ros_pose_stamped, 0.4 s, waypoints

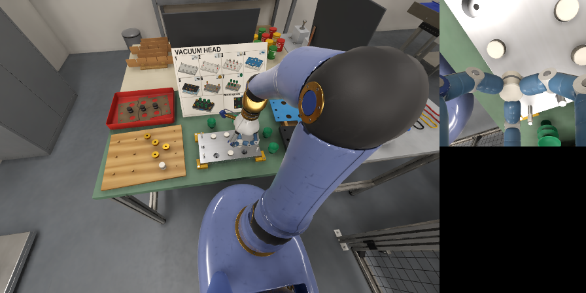R 365 5 81, -6 13 -99, 50 -86 -14, 19, tips 0 -19 132, 15 8 131, -14 8 132. Base. Head -9 57. Camera 8 140 635, 53 -8 -84, -15 -99 0
pose: {position: {x: 0.3647, y: 0.0046, z: 0.0808}, orientation: {x: -0.963, y: -0.259, z: 0.013, w: 0.069}}
gripper: {position: 0.0187}
thumb: {thumb_x: 0.0000, thumb_y: -0.0192, thumb_z: 0.1319}
index: {index_x: 0.0147, index_y: 0.0080, index_z: 0.1313}
middle: {middle_x: -0.0142, middle_y: 0.0078, middle_z: 0.1317}
base: {forward: 0.0000, left: 0.0000, turn_left: 0.000}
head: {pan: -0.150, tilt: 1.001}

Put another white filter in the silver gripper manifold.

pose: {position: {x: 0.3534, y: -0.0176, z: 0.0459}, orientation: {x: -0.964, y: -0.258, z: 0.017, w: 0.065}}
gripper: {position: 0.0043}
thumb: {thumb_x: 0.0000, thumb_y: -0.0143, thumb_z: 0.1295}
index: {index_x: 0.0078, index_y: 0.0043, index_z: 0.1266}
middle: {middle_x: -0.0064, middle_y: 0.0031, middle_z: 0.1268}
base: {forward: 0.0000, left: -0.0001, turn_left: 0.000}
head: {pan: -0.149, tilt: 0.999}
